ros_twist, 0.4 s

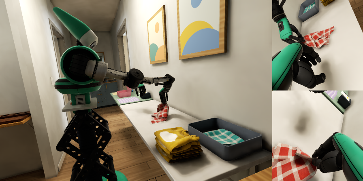R 591 23 114, 0 -5 -100, 0 100 -5, 0, tips 14 39 124, 20 52 126, 3 49 125, -13 52 122, -29 55 110. L 446 205 167, 1 0 -100, -36 93 0, 30, tips 15 -24 124, 21 -69 125, 4 -69 126, -13 -70 121, -27 -72 109. Base. Camera 82 -944 408, 28 95 -16, 95 -29 -9

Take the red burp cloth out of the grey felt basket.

right_twist: {linear: {x: 0.007, y: 0.004, z: -0.020}, angular: {x: -0.20, y: -0.01, z: 0.00}}
right_gripper: {position: 0.040}
right_thumb: {thumb_x: -0.003, thumb_y: -0.058, thumb_z: 0.007}
right_index: {index_x: -0.001, index_y: 0.048, index_z: 0.000}
right_middle: {middle_x: 0.002, middle_y: 0.036, middle_z: -0.001}
right_ring: {ring_x: 0.000, ring_y: 0.035, ring_z: -0.003}
right_little: {little_x: 0.006, little_y: 0.029, little_z: -0.002}
left_twist: {linear: {x: 0.000, y: 0.000, z: 0.000}, angular: {x: 0.00, y: 0.00, z: 0.00}}
left_gripper: {position: 0.030}
left_thumb: {thumb_x: 0.000, thumb_y: 0.000, thumb_z: 0.000}
left_index: {index_x: 0.000, index_y: 0.000, index_z: 0.000}
left_middle: {middle_x: 0.000, middle_y: 0.000, middle_z: 0.000}
left_ring: {ring_x: 0.000, ring_y: 0.000, ring_z: 0.000}
left_little: {little_x: 0.000, little_y: 0.000, little_z: 0.000}
cmd_vel: {linear: {x: 0.000, y: 0.000}, angular: {z: 0.000}}
